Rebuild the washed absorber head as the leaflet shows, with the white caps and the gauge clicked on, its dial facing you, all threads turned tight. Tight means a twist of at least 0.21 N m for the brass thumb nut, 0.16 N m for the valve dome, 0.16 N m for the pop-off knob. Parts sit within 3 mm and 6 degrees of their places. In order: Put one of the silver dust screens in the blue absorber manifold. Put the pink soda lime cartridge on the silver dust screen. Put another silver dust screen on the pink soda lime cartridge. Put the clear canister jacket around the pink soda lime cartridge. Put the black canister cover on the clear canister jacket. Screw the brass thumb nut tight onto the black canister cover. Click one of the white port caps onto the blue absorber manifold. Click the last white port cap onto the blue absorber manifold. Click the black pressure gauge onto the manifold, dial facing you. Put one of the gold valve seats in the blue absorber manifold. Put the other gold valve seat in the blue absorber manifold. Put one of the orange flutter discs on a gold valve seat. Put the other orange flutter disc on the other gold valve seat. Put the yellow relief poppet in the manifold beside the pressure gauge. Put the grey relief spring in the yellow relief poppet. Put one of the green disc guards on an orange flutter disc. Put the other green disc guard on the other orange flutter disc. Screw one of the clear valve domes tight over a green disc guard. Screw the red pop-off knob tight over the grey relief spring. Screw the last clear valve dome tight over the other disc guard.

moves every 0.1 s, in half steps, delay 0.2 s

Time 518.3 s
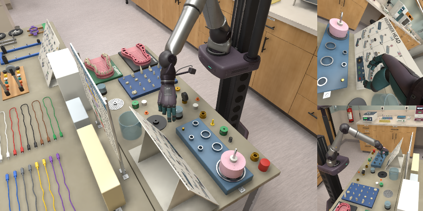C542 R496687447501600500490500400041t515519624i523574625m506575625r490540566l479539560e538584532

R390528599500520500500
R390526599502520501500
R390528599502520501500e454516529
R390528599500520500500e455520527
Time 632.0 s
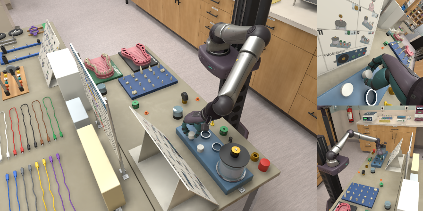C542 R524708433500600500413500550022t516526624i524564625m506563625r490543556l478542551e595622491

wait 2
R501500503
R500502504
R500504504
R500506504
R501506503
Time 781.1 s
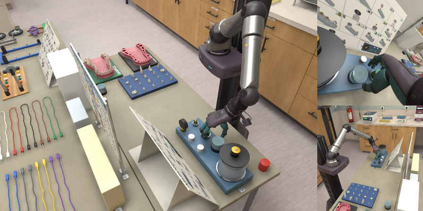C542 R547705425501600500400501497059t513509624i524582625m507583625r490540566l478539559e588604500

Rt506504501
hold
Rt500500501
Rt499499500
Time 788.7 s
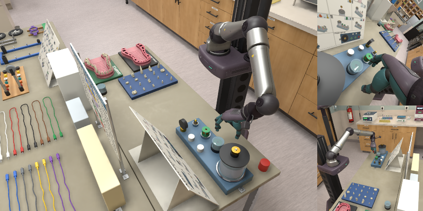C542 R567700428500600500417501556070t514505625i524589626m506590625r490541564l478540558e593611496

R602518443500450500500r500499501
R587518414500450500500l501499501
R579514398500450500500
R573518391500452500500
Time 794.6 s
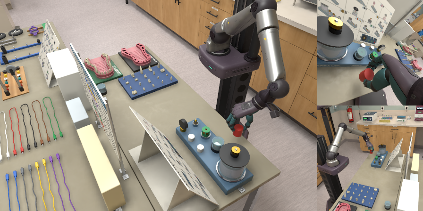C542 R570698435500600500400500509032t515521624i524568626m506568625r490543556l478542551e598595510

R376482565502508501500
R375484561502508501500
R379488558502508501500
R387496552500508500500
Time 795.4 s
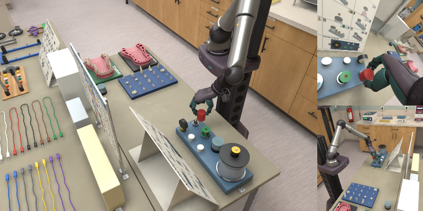C542 R532696455500600500402500518032t515521624i524568626m506568625r490543556l478542551e585587516

R496504505
hold
hold
hold
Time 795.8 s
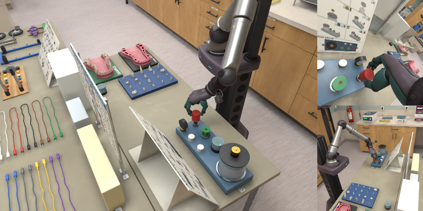C542 R531698455500600500402500518032t514521624i524568626m506568626r490543556l478542551e585588515

hold
Rt503521495m500489496
R504498501
hold
hold
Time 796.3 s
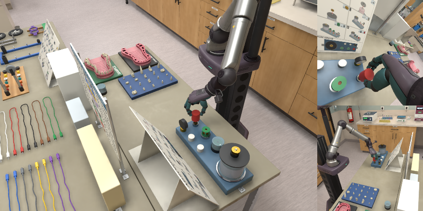C542 R531698455500600500402500518032t514521624i524568626m506568625r490543556l478542551e585588515

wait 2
R499500502
R499502502
R499508502
R501516503
R501522503
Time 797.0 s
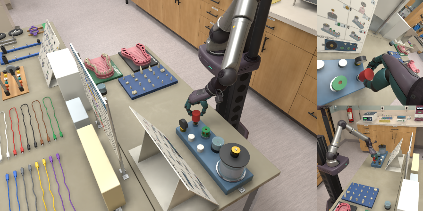C542 R531698455500600500402500518032t515521624i524568626m506568625r490543556l478542551e585588514

R501524503
R501524503
R501520503
R501516503
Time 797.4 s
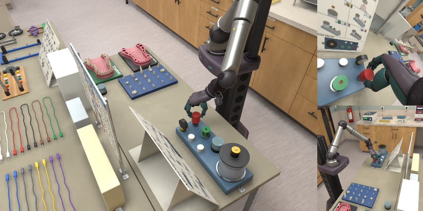C542 R531702455500600500402500518032t515521624i524568626m506568625r490543556l478542551e585590512

R501512503
R499510502
R499508502
R499506502
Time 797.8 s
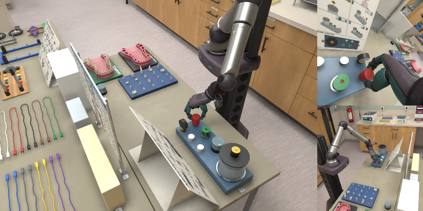C542 R531705455500600500402500518032t515521624i524568626m506568625r490543556l478542551e586591511

R501506503
R501506503
R501508503
hold
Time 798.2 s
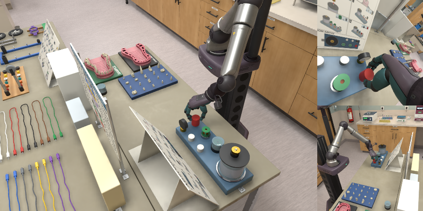C542 R531706455500600500402500518032t515521624i524568626m506568625r490543556l478542551e586592510

hold
hold
R499500502500540500500e491518479
R499500502500578500500
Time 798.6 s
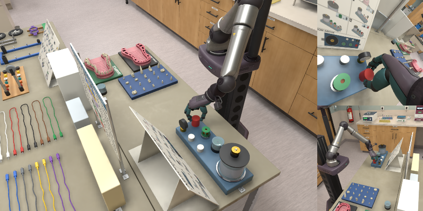C542 R531707455500600500402500518032t515521624i524568625m506568625r490543556l478542551e586592510

R501500503500610500500
R501500503500614500500
R503498503501586498500
R501498503501550498500
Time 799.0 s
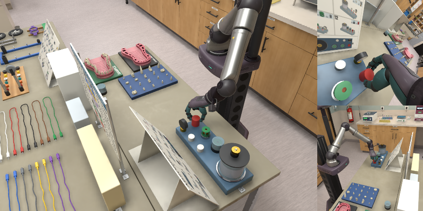C542 R531707456499600500421500562032t514521624i524568625m506568625r490543556l478542551e584599503

hold
hold
hold
hold
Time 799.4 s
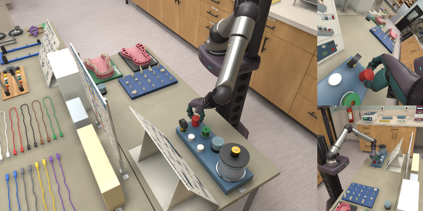C542 R531707456500600500436500577032t514521624i524568625m506568625r490543556l478542551e582602500

Rt502511498i500494498m500495498
R501496503t501500500i500499500m500499500
R502496501t500498500i500502500m500502500
Rt500496500i499504500m500504500
R489498500t500494500i499509500m500509500r500499502l500499501
R473498502t501496500i500508500r500497503l500499504
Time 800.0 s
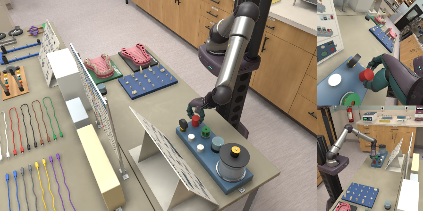C542 R531707455500600500436500577040t514517624i524571625m506572625r490543556l478541551e581602500

R451498500t501500500i500504500m500504500r500498506l500499503
R445498493r500499504l501499505
R473500476l501499504
R513500460t500503500r500500502l501499504
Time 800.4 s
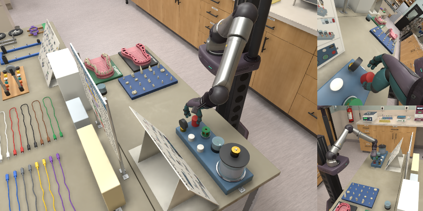C542 R524707455500600500436500577048t515515624i523577626m506578626r490540562l479540556e579603499

R546500460t500501500r500500502l500500502
R559498476r500500502
R560498513r500500502l500500501
R558498544r500500502
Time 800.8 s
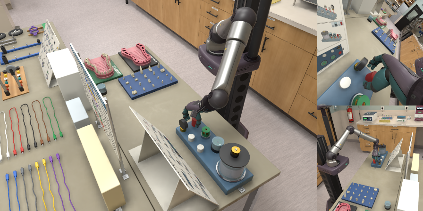C542 R529707449500600500436500577047t515516624i523577626m506578626r490540564l479539559e579606497

R564500557m498493499
R560500556m498490498
R524500553i499493499m499493498
R480498552i499492499m500499500
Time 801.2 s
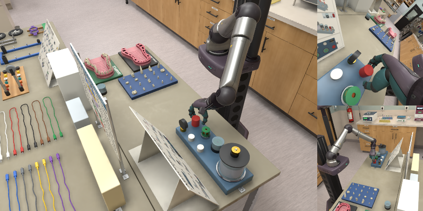C542 R538707457500600500436500577047t515516624i524581626m506576625r490540566l479539560e585601501

R448498544i500498500m500502501
R441498524
R452500485i500501500
R459500452i500501500
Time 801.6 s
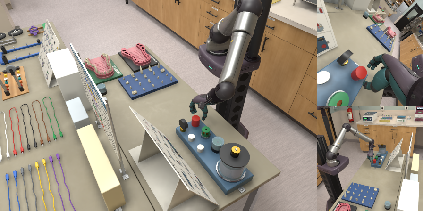C542 R532707463500600500436500577048t513514624i524577625m506577625r490540566l479539560e583598503

R450500448t506503500
R441498458t510506501
R468498462t509509500
R510498457t505508500
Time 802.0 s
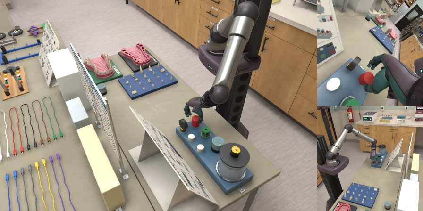C542 R524707455500600501436500577048t515514625i524577625m506577625r490540566l479539560e579603499

R547500458t500501500
R560500474t498498500
R560498513t497498500
R558498544
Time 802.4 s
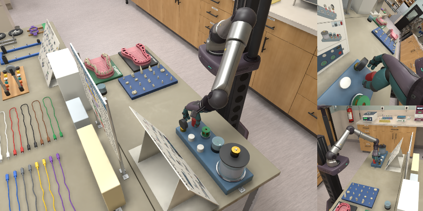C542 R529707449500600500436499577047t516517624i524577625m507581626r490540566l479539560e580607496

R563500559m499493499
R558500555m499489498
R523500552i498493500
R480498552i499492500m500499500
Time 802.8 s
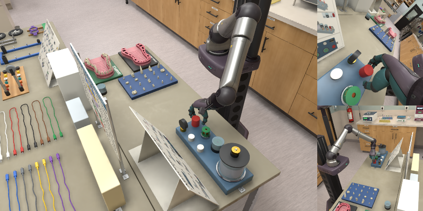C542 R537707456500600500436500577048t515517624i525583626m506577625r490540566l479539560e585601501

R448498544i500497500m500502501
R443498525i500501500
R452500485m500501500
R459500452
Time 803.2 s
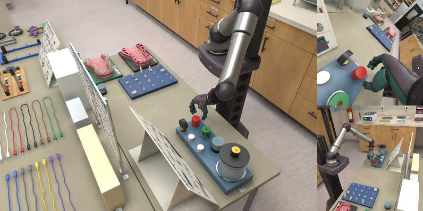C542 R532707463500600500436500577047t512514624i524577625m506577626r490540566l479539560e584598503

R450500446t506503500
R441500458t510506501
R468498462t510509500
R510498457t505508500
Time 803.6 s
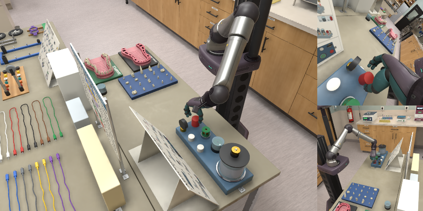C542 R524707455500600501436500577048t515515625i523577625m506577625r490540566l479539560e579603499

R547498456t500501500
R560500474t497498500
R560498513
R557498546
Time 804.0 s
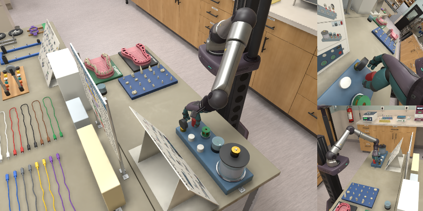C542 R529707449500600500436500577045t517518624i523577625m507578626r490540566l479539560e580607496

R563500559m498493499
R558500555m498490499
R523500552i499493500m499493499
R480500552i499492499m500499500
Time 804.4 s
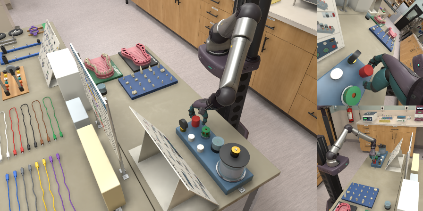C542 R538707457500600500436500577047t515516624i524581626m506576625r490540566l479539560e585602501

R448498544i500497500m500502500
R443498525i500501500e470494501
R452498485
R458500453
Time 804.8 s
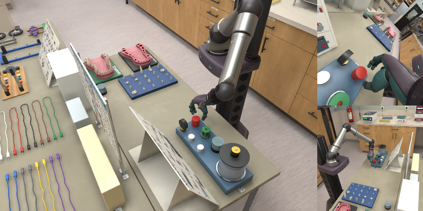C542 R532707462500600500436500577048t513514624i524577625m506577625r490540566l479539560e584599503

R450500448
R441498458t510506500
R468498462t509509500
R510498457t506509500
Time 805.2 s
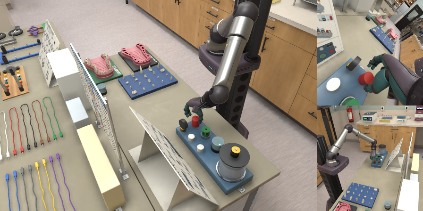C542 R526707455500600500436500577051t513511624i524577625m506577625r490540566l479539560e579603499

R547498458t500502500
R560500474t498499500
R560500511t497497500
R558500544t498498500
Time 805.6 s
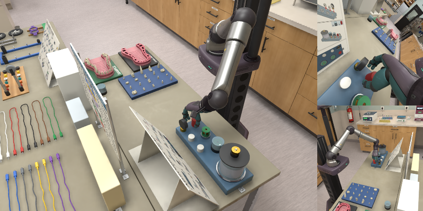C542 R529707449500600500436499577047t516518624i524577625m507581626r490540566l479539560e579607496

R564500557m499493499
R558500555m498489499
R523500552i499493500
R481498553i499492499m500499500
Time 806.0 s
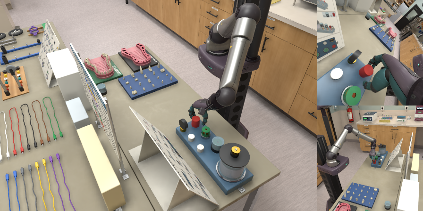C542 R537707456500600500436500577049t515516624i525583626m506577625r490540566l479539560e585602501

R450498545i500497500m501502500
R446498524i500501500
R465500484
R487500452
